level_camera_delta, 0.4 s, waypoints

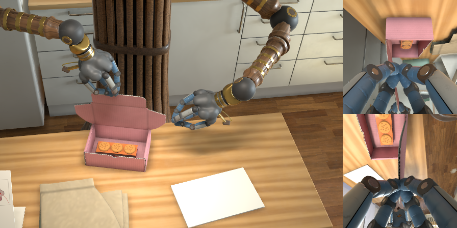R -152 1209 1295, 43 90 2, 71 -35 61, 0, tips 0 -8 177, 8 1 179, -1 12 180, -10 1 180. L 88 1317 1268, -76 64 7, 39 54 -75, 2, tips 0 10 180, 11 -1 181, 0 -12 180, -11 -1 181. Base. Camera 2365, 3 71 70, 100 -5 0

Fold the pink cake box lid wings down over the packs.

R498520468520500498500t500522486i462499476m501462473r537499474 L499504505500500500498t500495497i493499496m499506496r507499496 B500500500
